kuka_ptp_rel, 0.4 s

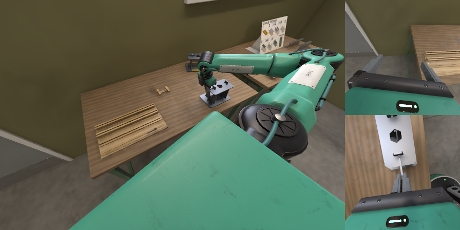R joints 87 93 -100 117 -112 90 128, 396 -586 135, -6 -33 -94, -98 20 -1, 4. L joints 20 50 6 129 -120 85 7, 556 355 299, 72 -28 -63, -40 -92 -5, 110. Torso joints 716. Base. Head -41 54. Camera 109 -49 629, 45 -38 -81, -65 -76 0

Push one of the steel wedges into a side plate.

R: PTP_REL {A1 -0.39, A2 0.07, A3 -0.25, A4 -0.39, A5 -0.51, A6 -0.65, A7 0.62}
R: GRIP(0.4)
